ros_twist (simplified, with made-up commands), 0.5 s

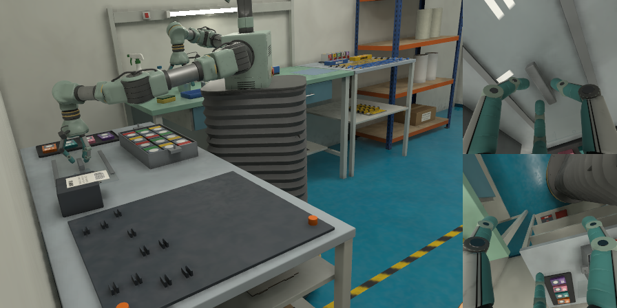R 385 -203 199, 0 0 -100, 10 100 0, 142, tips 0 -82 147, 71 41 147, -71 41 147. L 611 411 39, 0 0 -100, 80 60 0, 41, tips 0 29 147, 24 -14 146, -25 -15 146. Base. Camera -182 1588 478, 18 -92 -34, -98 -16 -8

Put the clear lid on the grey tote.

right_twist: {linear: {x: 0.000, y: 0.000, z: 0.000}, angular: {x: 0.00, y: 0.00, z: 0.00}}
right_gripper: {position: 0.142}
right_thumb: {thumb_x: 0.000, thumb_y: 0.000, thumb_z: 0.000}
right_index: {index_x: 0.000, index_y: 0.000, index_z: 0.000}
right_middle: {middle_x: 0.000, middle_y: 0.000, middle_z: 0.000}
left_twist: {linear: {x: 0.001, y: 0.001, z: -0.023}, angular: {x: 0.00, y: 0.00, z: 0.00}}
left_gripper: {position: 0.015}
left_thumb: {thumb_x: 0.000, thumb_y: -0.023, thumb_z: 0.000}
left_index: {index_x: -0.024, index_y: 0.013, index_z: 0.001}
left_middle: {middle_x: 0.026, middle_y: 0.017, middle_z: 0.000}
cmd_vel: {linear: {x: 0.000, y: 0.000}, angular: {z: 0.000}}
